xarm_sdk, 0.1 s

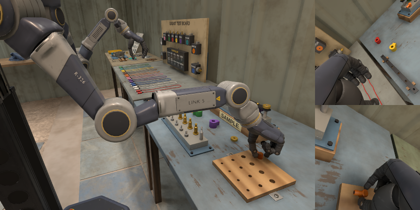R 640 -341 32, 1 0 -100, 93 -38 0, 8, tips 15 31 125, 15 64 125, 7 44 74, -10 40 66, -21 39 59. L 439 346 251, 0 0 -100, -98 18 0, 39, tips 15 -20 124, 21 -75 125, 4 -74 125, -12 -75 122, -27 -77 109. Base. Camera 204 -688 425, 28 87 -41, 94 -33 -5
right.set_servo_cartesian([640.3, -340.7, 32.1, 179.7, -0.1, 67.8])
right.set_gripper_position(69)
right.move_thumb(15.3, 30.9, 124.6)
right.move_index(15.1, 64.0, 125.2)
right.move_middle(6.7, 43.5, 73.8)
right.move_ring(-9.7, 40.4, 65.9)
right.move_little(-21.5, 39.4, 59.2)
left.set_servo_cartesian([438.8, 346.5, 250.6, 180.0, 0.1, -100.3])
left.set_gripper_position(348)
left.move_thumb(14.6, -19.9, 124.4)
left.move_index(20.9, -74.5, 125.0)
left.move_middle(4.1, -74.0, 125.1)
left.move_ring(-12.4, -75.1, 121.7)
left.move_little(-27.3, -77.4, 109.4)
base.move(0.0, 0.0, 0.0)

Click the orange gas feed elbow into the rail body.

right.set_servo_cartesian([640.3, -340.8, 32.2, 179.7, -0.1, 67.8])
right.set_gripper_position(20)
right.move_thumb(15.3, 35.7, 124.6)
right.move_index(16.1, 60.1, 125.2)
right.move_middle(6.6, 43.1, 73.2)
right.move_ring(-9.8, 40.4, 65.5)
right.move_little(-20.8, 39.1, 58.4)
left.set_servo_cartesian([438.6, 346.5, 250.7, 180.0, 0.1, -100.3])
left.move_thumb(15.0, -20.2, 124.3)
left.move_index(20.9, -74.6, 125.0)
left.move_middle(4.1, -74.2, 125.1)
left.move_little(-27.2, -77.8, 109.4)
